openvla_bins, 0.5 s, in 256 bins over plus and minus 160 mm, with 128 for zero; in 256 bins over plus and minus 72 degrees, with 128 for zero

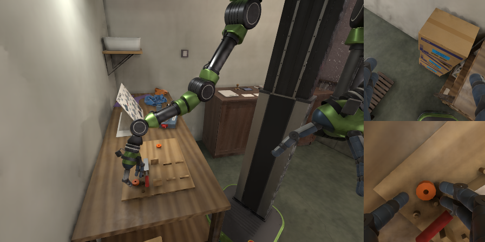R -212 259 745, -2 89 45, 36 -41 84, 43, tips 0 -31 145, 12 29 147, -12 29 147. L 278 96 346, -48 88 -5, -69 -34 64, 126, tips 0 75 145, 12 -74 147, -12 -74 147. Base. Camera 618, 2 -89 -45

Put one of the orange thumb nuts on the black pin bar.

128 134 131 128 128 128 87 128 128 128 128 128 128 128 128 128 128 128 128 128 128 128 255 128 128 128 128 128 128 128 128 128 128 128 128
